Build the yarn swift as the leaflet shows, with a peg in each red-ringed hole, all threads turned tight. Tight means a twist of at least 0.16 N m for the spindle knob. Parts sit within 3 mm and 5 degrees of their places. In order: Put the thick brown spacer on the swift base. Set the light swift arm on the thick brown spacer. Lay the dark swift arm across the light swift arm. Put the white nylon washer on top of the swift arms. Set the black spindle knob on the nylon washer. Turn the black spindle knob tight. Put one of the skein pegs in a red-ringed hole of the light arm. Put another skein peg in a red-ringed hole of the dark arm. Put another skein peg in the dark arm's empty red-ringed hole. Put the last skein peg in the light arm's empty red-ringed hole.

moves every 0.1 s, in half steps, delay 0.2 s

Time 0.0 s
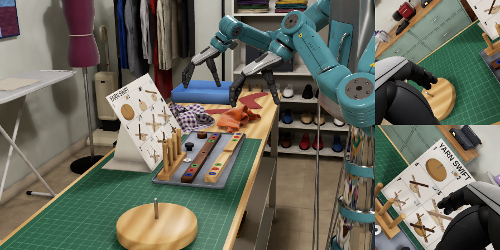C517 R511584650500600500400500501096t515488623i521606624m504606625e591555694 L545575551500600500600500499096t515512623i521394624m504394625e593560490

hold
B501499496
B503497484
B507494469
B510491455
B512489443
B513488435
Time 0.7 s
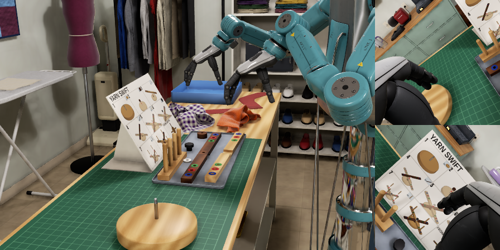C517 R514584663500600500400500509096t515488623i521606624m504606625e597555700 L540575561500600500600500491096t515512623i521394624m504394625e582560497

B514487430
B514486430
B514487433
B513488439
B511490449
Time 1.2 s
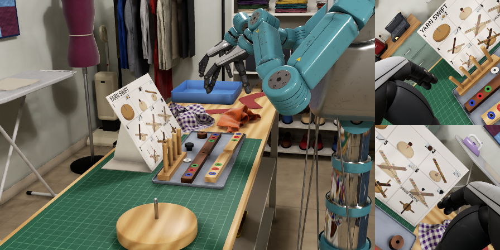C517 R530584700500600500406500534096t515488623i521606624m504606625e620555715 L528575596500600500594500466096t515512623i521394624m504394625e553560522

B508493462
B505496476
hold
hold
R501500499 L500498497 B500500500
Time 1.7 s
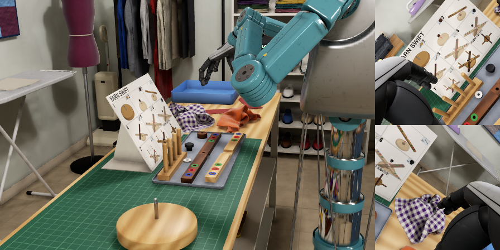C517 R541584717500600500411500546096t515488623i521606624m504606625e632555720 L526575613500600500589500454096t515512623i521394624m504394625e541560537

R506500510500502500500 L500488500
R514500525500504500500 L500478503
R523500538500510500500 L501474501
R530500546500514500500 L501478499
R535498554500516500500 L500486500
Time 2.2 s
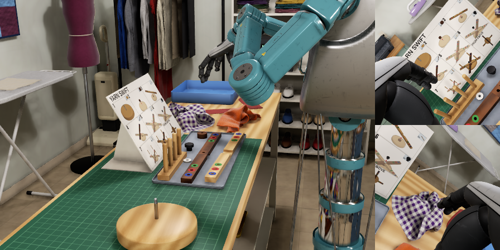C517 R543584721500600500413500549096t515488623i521606624m504606625e635555721 L526571613500600500589500454096t515512623i521394624m504394625e540559539

R536500559500518500500 L500494500
R532500554500518500500
R529502544500514500500
R522500534500510500500
R516500524
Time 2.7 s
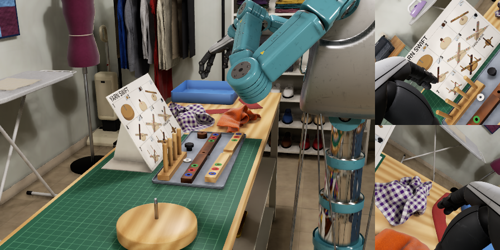C517 R552584735500600500421500561096t515488623i521606624m504606625e643552724 L526569613500600500589500454096t515512623i521394624m504394625e539558540

R508500512
hold
hold
hold
R500498500 L500502500
L499504501
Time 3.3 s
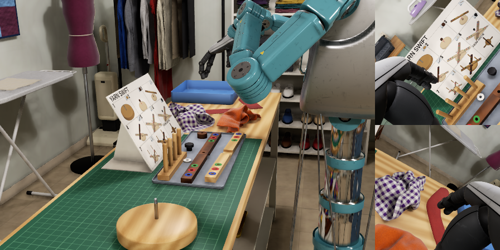C517 R554584738500600500422500563096t515488623i521606624m504606625e645552725 L526569613500600500589500454096t515512623i521394624m504394625e539558540

Re498504504 L499510501e502516506
Re497510505 L500514500e505526509
Re495514507 L500520500e505532509
Re494514508 L500522500e504532507
R500498500e493518507 L500528500e502536506
